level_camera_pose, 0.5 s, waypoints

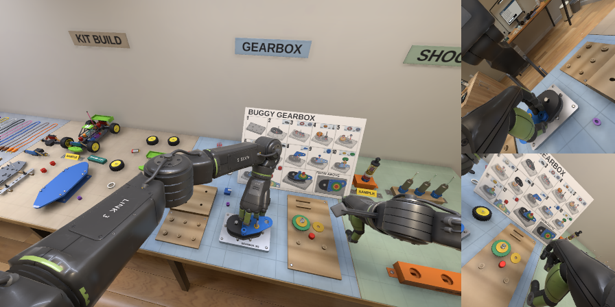R 315 512 293, 0 100 -1, 21 1 98, 28, tips 16 17 107, 16 77 107, 6 43 74, -10 40 66, -21 39 59. L 55 561 357, 1 100 0, 38 -1 93, 19, tips 15 -29 124, 24 -63 125, 6 -64 124, -10 -43 56, -22 -42 51. Base. Camera 624, 0 65 76, 100 0 0
R579628323500600499521501598028t500500500i500500500m500500500r500500500l500500500 L514640339501600500538499593019t500500500i500500500m500500500r500500500l500500500 B500500500

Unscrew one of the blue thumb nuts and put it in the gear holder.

Rl500501499 L513641340501600500600499507020i500499500m500501500r500501500l501501501
